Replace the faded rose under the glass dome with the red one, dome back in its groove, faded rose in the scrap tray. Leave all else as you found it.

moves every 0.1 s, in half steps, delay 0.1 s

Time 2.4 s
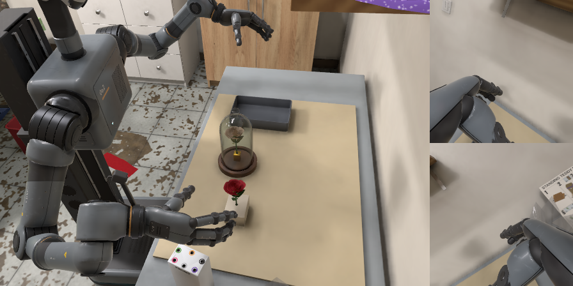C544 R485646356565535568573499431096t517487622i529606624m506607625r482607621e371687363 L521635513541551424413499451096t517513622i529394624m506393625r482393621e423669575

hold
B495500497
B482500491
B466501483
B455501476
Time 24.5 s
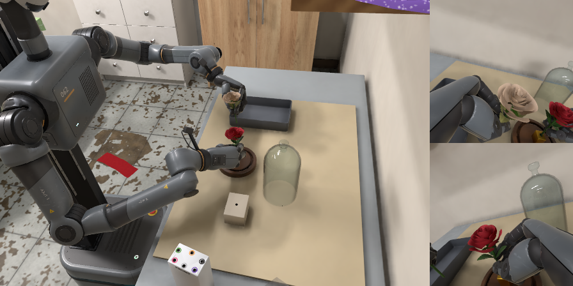C544 R500694445528553580595494470000t517537623i524556624m506551625r486543556e385696380 L503684480503565424400496493000t517464623i524452624m506448624r486457556e410673570

R499500497t500497500i500503500m500504500 L525500535530488515500t502484494
R496496487t500492500i501508500m500512500r500499504 L527500536533488514500
R490494475t500486500i501513500m500517500r500499505 L528500534533488514500t502482493i500502499
R488496467t500482500i502517500m500520500r500499505 L529500535533488514500t502481493i500503499m500507497
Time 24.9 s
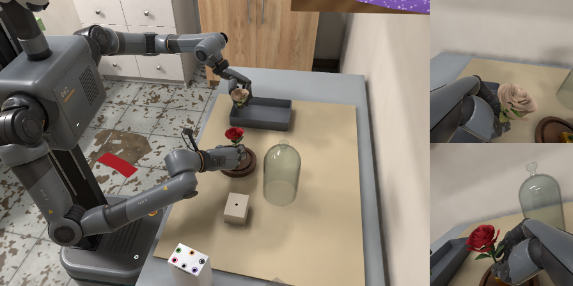C544 R500694444528553580595494470012t517532623i525562624m506559624r487542558e384696379 L509685488501580441402488483000t517464623i524452624m506448624r486457556e419665571

R487496464t500481500i502519500m500519500r500499505 L528500534533488514500t502480492i500504498m500508496
R488492462t500484500i501516500m500516500r500499505e482496482 L528504534533488514500
R488488462t500490500i501509500r500499504 L527510531533488514500
R484484456 L523514530532488516500
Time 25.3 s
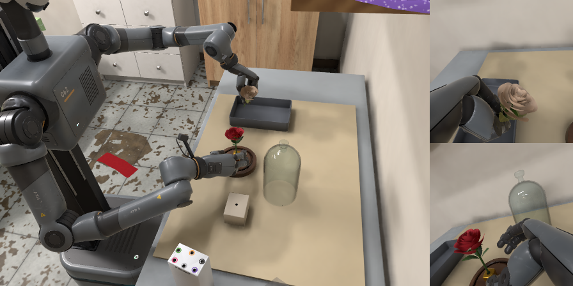C544 R497692436528553580595494470055t517511623i527583624m506582625r487541565e380694375 L515686497495592461406483470000t516463623i524452624m506448624r486457556e428657569

R481476448 L524518528532488516500
R479470440e474486471 L523522525533488514500
R477468435 L522528522533488514500
R478468437 L520530523533488514500
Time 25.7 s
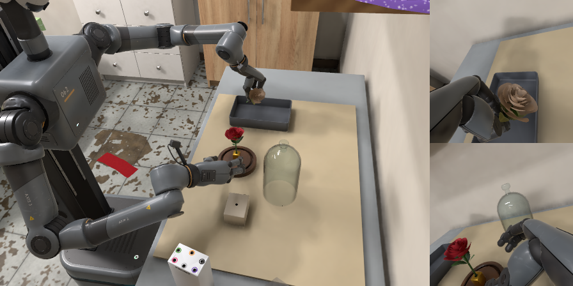C544 R492686422528553580595494470060t517508623i527585624m506585624r487541566e374691367 L520691504485598486413480456000t516464623i524452624m506448624r486457556e440652560

R480470445 L521532522531490513500
R485478459 L518534518528492512500
R490486475 L512536513521492508500
R495494488 L506540510512496504500t502483494i500502499m500506497e510500485
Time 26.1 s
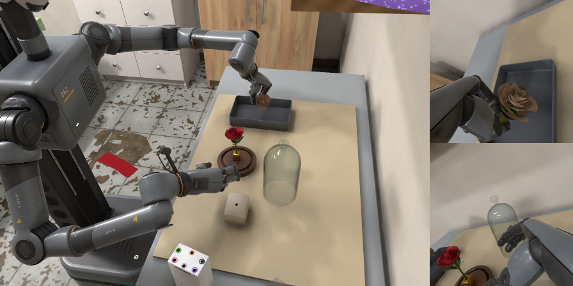C544 R489682413528553580595494470060t517508623i527585624m506585624r487541566e371688363 L523698508477597503417482447000t516464623i524452624m506448624r486457556e445650554

L503540504t502485495i500501500m500505498e503502495
R500498500 L501534503
L500524500500500500500
L498514499
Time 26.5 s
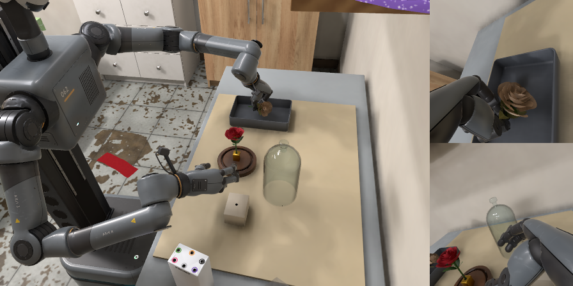C544 R489681412528553580595494471060t517508623i527585624m506585624r487541566e370688362 L524706509476597506418483445000t517463623i524450625m506448625r486457556e446651551

hold
R500500500
hold
Lt501490497m500504498
L500500500t500496499i500501500m500501500
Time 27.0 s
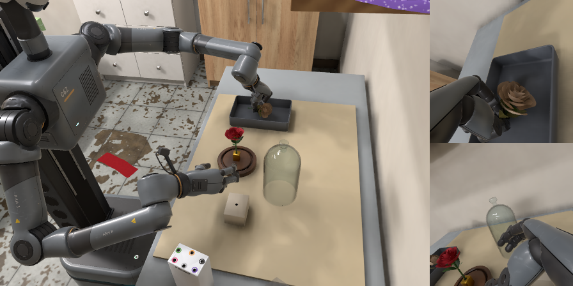C544 R489681412528553580595494471060t517508623i527585624m506585624r487541566e370688362 L523707509476597506418483445000t517463623i524450625m506448625r486457556e446652551

L500502500t500501500i500499500m500499500
Lt500501500m500499500
L500502500t500502500i500498501m500498500
L500500500t500502500i500497501m500497500
